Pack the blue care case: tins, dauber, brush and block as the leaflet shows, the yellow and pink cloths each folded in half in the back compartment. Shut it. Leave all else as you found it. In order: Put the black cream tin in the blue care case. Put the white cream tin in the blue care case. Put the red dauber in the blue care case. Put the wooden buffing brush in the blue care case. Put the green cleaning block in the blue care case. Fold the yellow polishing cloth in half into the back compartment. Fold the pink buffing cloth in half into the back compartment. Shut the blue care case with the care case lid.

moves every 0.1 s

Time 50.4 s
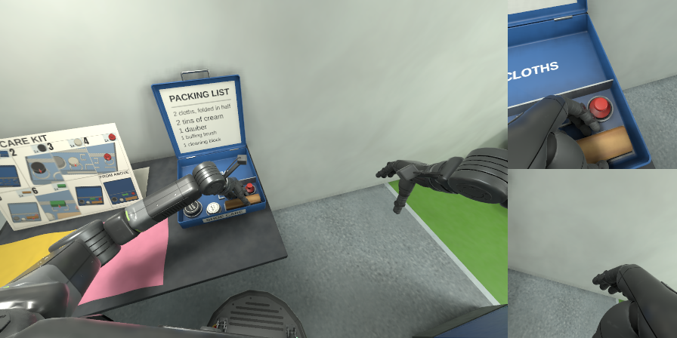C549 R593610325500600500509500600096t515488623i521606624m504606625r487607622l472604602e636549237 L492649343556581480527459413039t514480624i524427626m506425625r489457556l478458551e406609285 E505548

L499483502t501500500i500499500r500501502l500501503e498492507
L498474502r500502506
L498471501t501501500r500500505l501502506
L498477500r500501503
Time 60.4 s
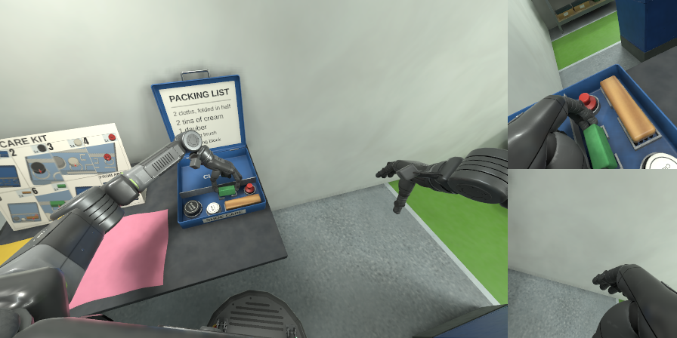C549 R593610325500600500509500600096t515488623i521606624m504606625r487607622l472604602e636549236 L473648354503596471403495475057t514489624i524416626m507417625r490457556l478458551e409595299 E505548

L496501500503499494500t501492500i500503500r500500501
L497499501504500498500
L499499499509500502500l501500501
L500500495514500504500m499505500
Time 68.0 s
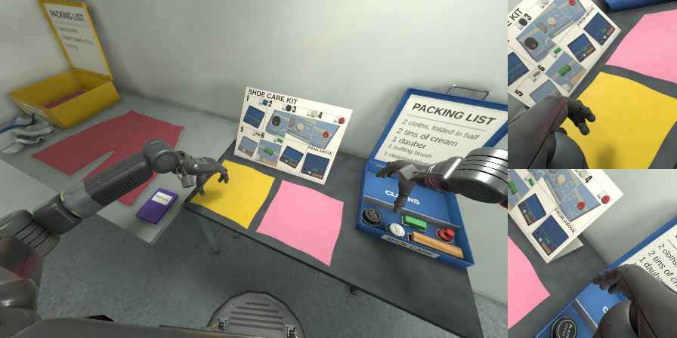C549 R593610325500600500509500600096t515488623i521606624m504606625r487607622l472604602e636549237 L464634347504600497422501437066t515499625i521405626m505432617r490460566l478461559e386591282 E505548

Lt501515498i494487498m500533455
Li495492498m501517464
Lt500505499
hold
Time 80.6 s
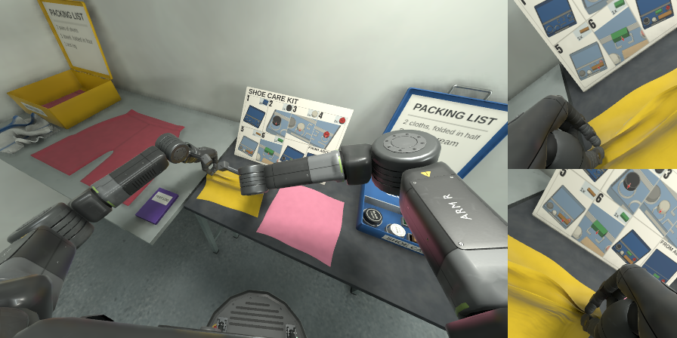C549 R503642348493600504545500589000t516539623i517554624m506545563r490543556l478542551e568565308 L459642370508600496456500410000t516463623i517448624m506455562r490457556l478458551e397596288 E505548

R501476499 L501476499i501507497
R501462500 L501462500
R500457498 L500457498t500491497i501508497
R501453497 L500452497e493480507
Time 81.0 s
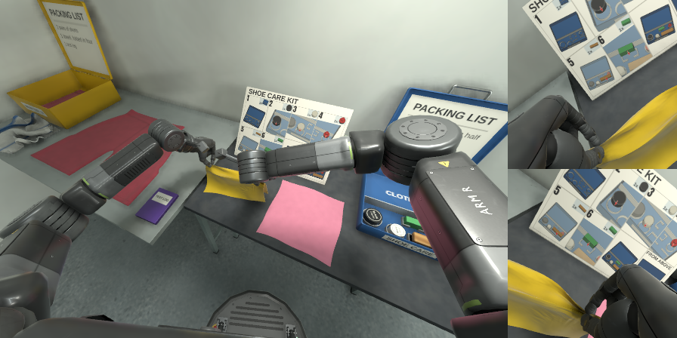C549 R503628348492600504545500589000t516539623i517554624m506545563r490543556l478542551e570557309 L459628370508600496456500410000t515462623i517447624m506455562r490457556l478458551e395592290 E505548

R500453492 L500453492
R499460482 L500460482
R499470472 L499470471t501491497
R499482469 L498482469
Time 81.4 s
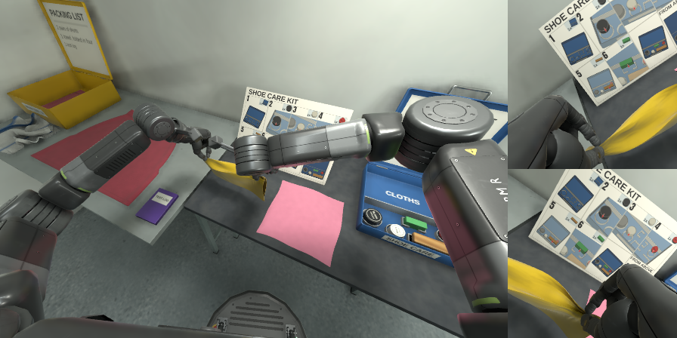C549 R503615341492600504545500589000t516539623i517554624m506545563r490543556l478542551e572549308 L458615363508600496456500410000t515462623i517448624m506455562r490457556l478458551e391586290 E505548

R499491474 L498492474
R499498485 L500498485
hold
hold
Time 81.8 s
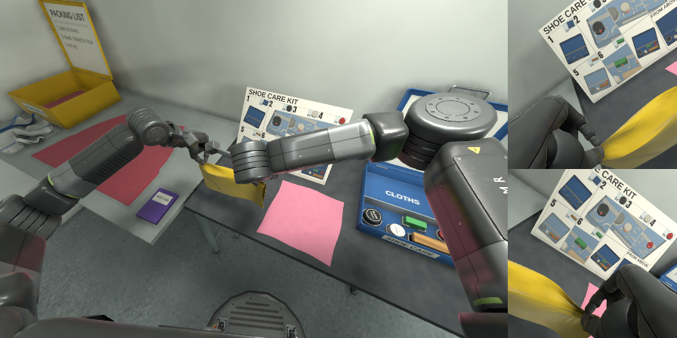C549 R502614336493600504545500589000t516539623i517554624m506545563r490543556l478542551e572548309 L458614358508600496456500410000t515462623i517448624m506455562r490457556l478458551e387586287 E505548

hold
hold
hold
hold
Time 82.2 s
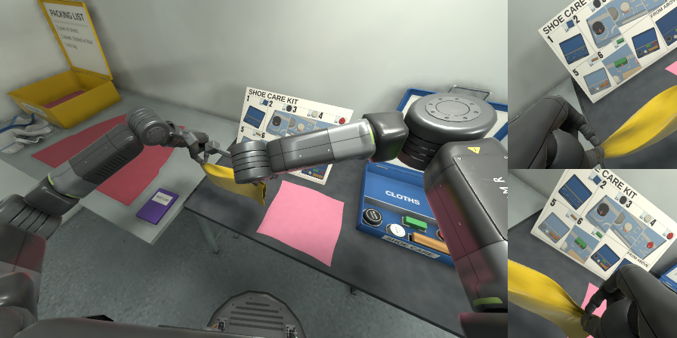C549 R502614336493600504545500589000t516539623i517554624m506545563r490543556l478542551e572548308 L458614358508600496456500410000t515462623i517448624m506455562r490457556l478458551e387586287 E505548

hold
hold
B501494492
B503482477
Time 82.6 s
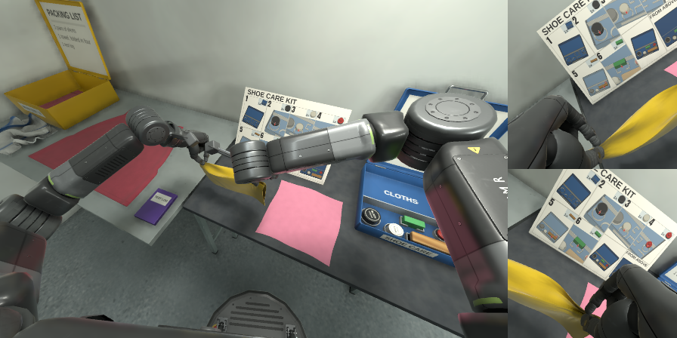C549 R503614336493600504545500589000t516539623i517554624m506545563r490543556l478542551e572548309 L458614358508600496456500410000t515462623i517448624m506455562r490457556l478458551e388586286 E505548

R504499499 B506469460
B507458446
B508450436
B508446432
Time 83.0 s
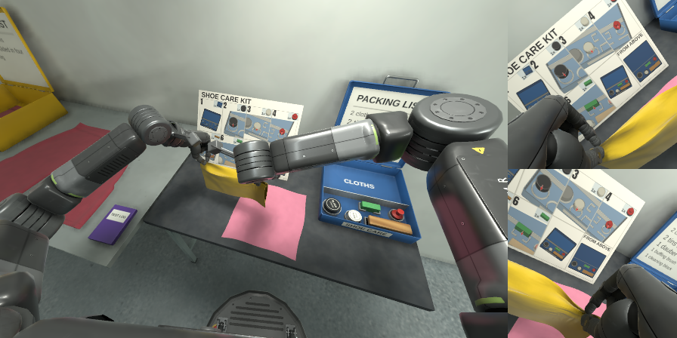C549 R504614336492600503545500589000t516539623i517554624m506545563r490543556l478542551e568548309 L459614358508600496456499410000t516462623i517448624m506455562r490457556l478458551e384586284 E505548

B508447432
B507451438
B506461449
B504472464
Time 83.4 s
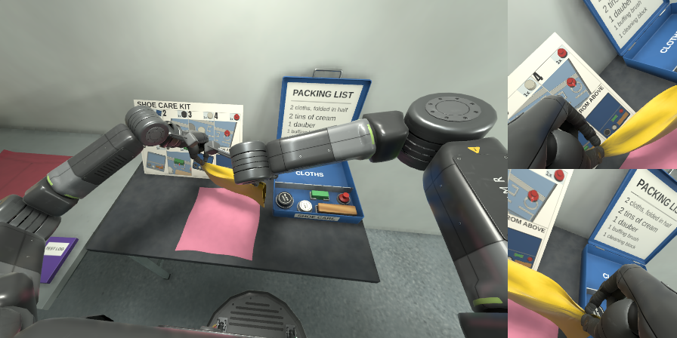C549 R501614336492600504545500590000t516539623i517554624m506545563r490543556l478542551e567548309 L457614358507600496456499410000t516462623i517448624m506455562r490457556l478458551e383585284 E505548

B502486480
hold
hold
hold
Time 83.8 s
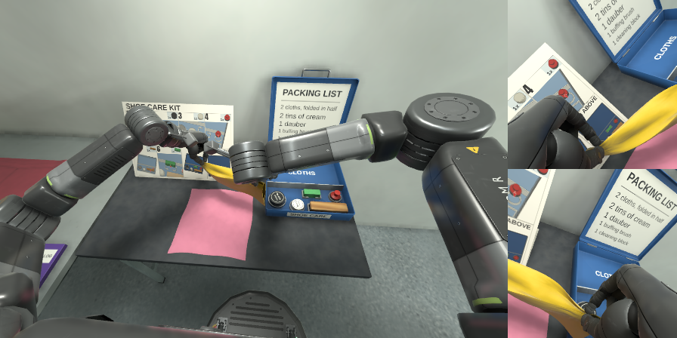C549 R502614336493600504545500590000t516539623i517554624m506545563r490543556l478542551e572548309 L458614358508600496456500410000t516462623i517448624m506455562r490457556l478458551e388585287 E505548

hold
hold
hold
hold
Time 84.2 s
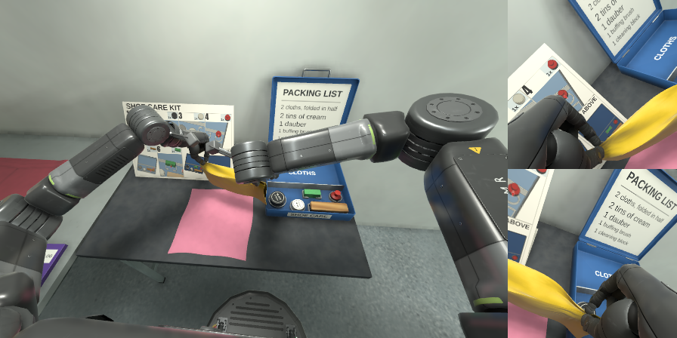C549 R502614336492600504545500589000t516539623i517554624m506545563r490543556l478542551e571548308 L458614358508600496456500410000t516462623i517448624m506455562r490457556l478458551e387586287 E505548

hold
hold
R501499499 L501499499
hold
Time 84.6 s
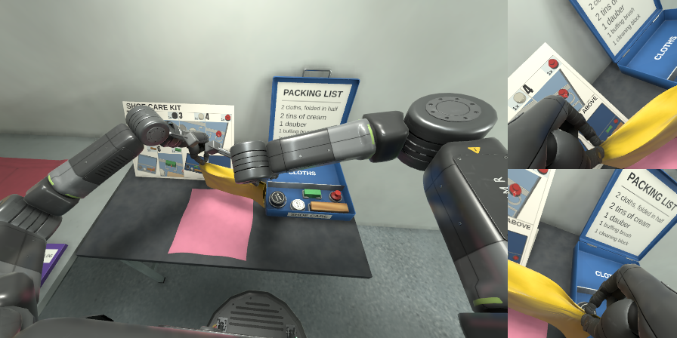C549 R502614336493600504545500589000t516539623i517554624m506545563r490543556l478542551e572548308 L458614358508600496456500410000t516462623i517448624m506455562r490457556l478458551e388586287 E505548

hold
hold
hold
hold
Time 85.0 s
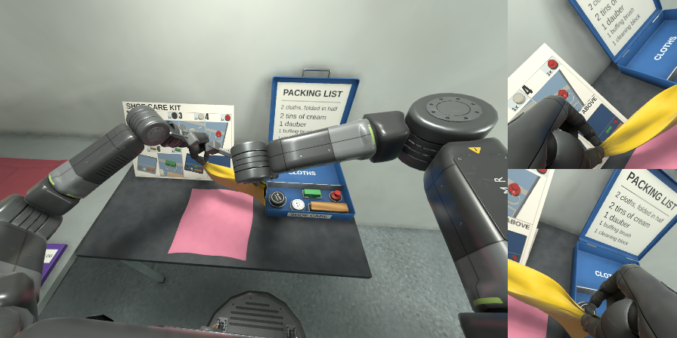C549 R502614336493600504545500589000t516539623i517554624m506545563r490543556l478542551e572548308 L458614358508600496456500410000t516462623i517448624m506455562r490457556l478458551e387586287 E505548

hold
R513499500500498500500 L512499497500498500500
R527500502500496500500 L526499495500496500500
R544500504500493500500 L542499493500494500500
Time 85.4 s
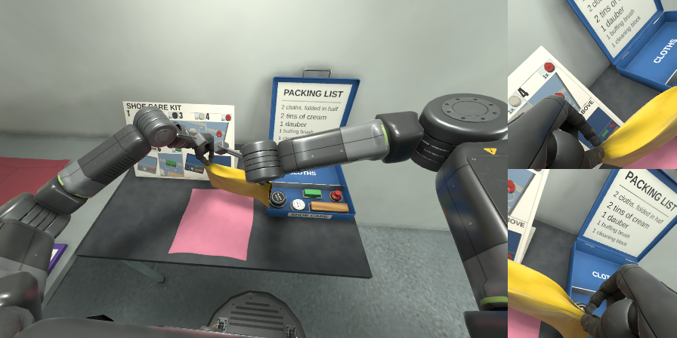C549 R509614337493600503542500591000t516539623i517554624m506545563r490543556l478542551e577547307 L464614357508600496459500409000t516462623i517448624m506455562r490457556l478458551e390587289 E505548

R554501505500492501500 L551500491500492501500
R559500506500491501500 L556500490501490501500
R560500506500491500500 L558500490501490500500
R559500506500490500500 L558500490501490500500
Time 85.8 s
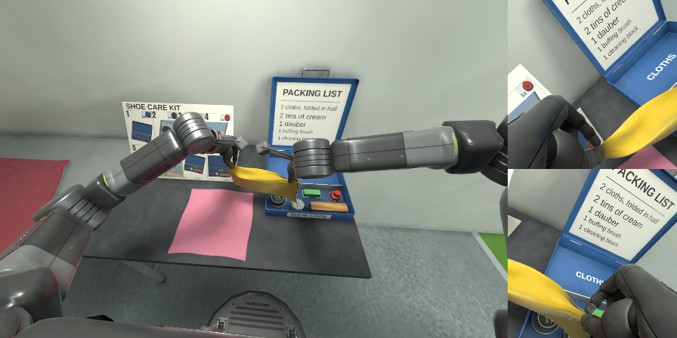C549 R530614339492600502531500595000t516539623i517554624m506545563r490543556l478542551e598546297 L485615354508600497470500404000t516462623i517448624m506455562r490457556l478458551e404592298 E505548

R558501506500490500500 L556501490500490500500
R559501507500491500500 L557500490500490500500
R560500507501491500500 L557501490500491500500e555503517
R559500506501491500500 L557501491501491500500e556501514
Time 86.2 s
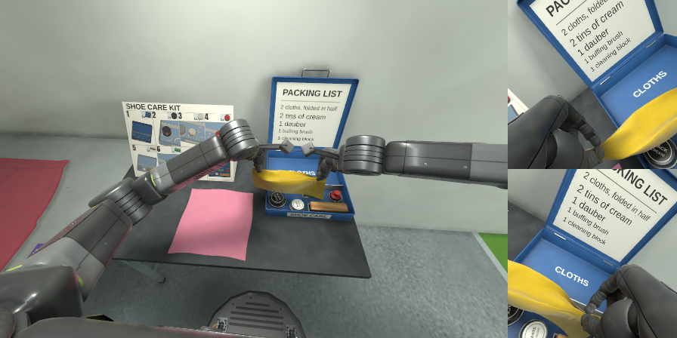C549 R553615342491600501518500598000t516539623i517554624m506545563r490543556l478542551e617546281 L506615351508600498483500401000t516462623i517448624m506455562r490457556l478458551e424596305 E505548

R558501507501491500500 L555502493501491500500e556499511
R550505513500492500500 L545507503500492500500
R541509521500493500500 L532512517500494500500
R525514530 L517518529
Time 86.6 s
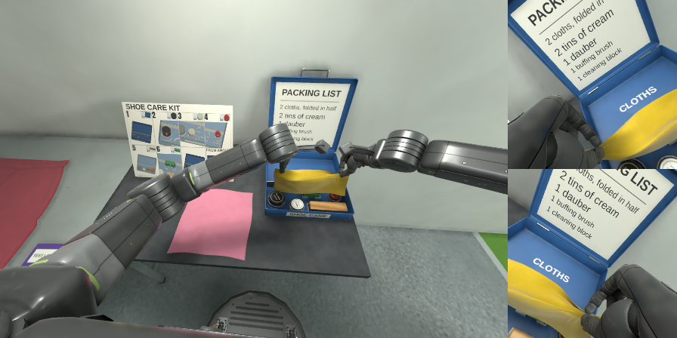C549 R571618349491600501508500600000t516539623i517554624m506545563r490543556l478542551e625547269 L523619354508600499493500400000t516462623i517448624m506455562r490457556l478458551e442595309 E505548

R512519535e488504520 L507521534
R502522534 L501522532501500499500
R501523530 L499523528
R501524525502500500500 L500524524502500499500
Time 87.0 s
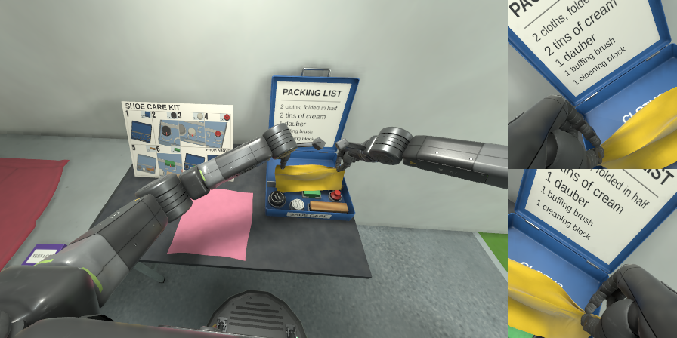C549 R574627361491600500507501600000t516539623i517554624m506545563r490543556l478542551e621549276 L525627366508600499493500400000t516462623i517448624m506455562r490457556l478458551e447595308 E505548

R502526524503500499500 L500526523503500500500
R501527524504500499500 L501526523504500500500
R500526525505500499500 L500525524505500499500
R500525525506500500500 L500525524506500499500
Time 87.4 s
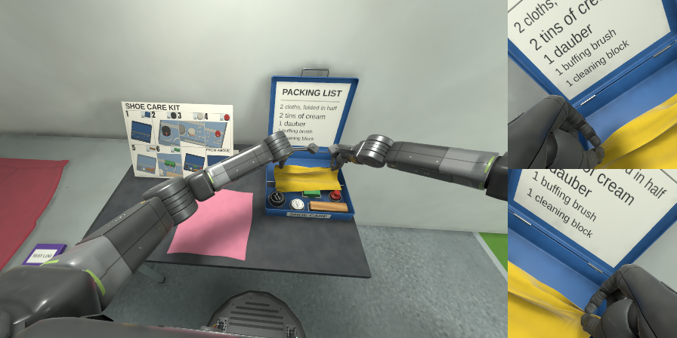C549 R574637371492600505507495600000t516539623i517554624m506545563r490543556l478542551e615556283 L525638375509600504493505400000t516462623i517448624m506455562r490457556l478458551e450596307 E505548

R501524525506500500500 L500523524507500499500e510499498
R501522524507500499500 L501521523507500499500
R501520523508500499500 L500519523507500499500
R501519522508501499500i501493498 L500518521507500499500e514497500
